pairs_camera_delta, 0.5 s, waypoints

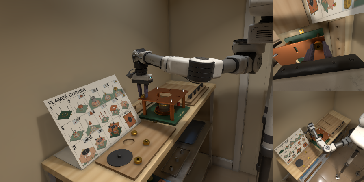R 39 22 1029, 9 95 31, -81 -11 58, 28. Base. Camera 482, -10 -95 -31

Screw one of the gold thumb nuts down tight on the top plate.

position x=+1 y=+1 z=-1 rotation rx=+6.5 ry=+63.5 rz=+20.9 grip=-28 | base forward=+0 left=+0 turn_left=+0.0
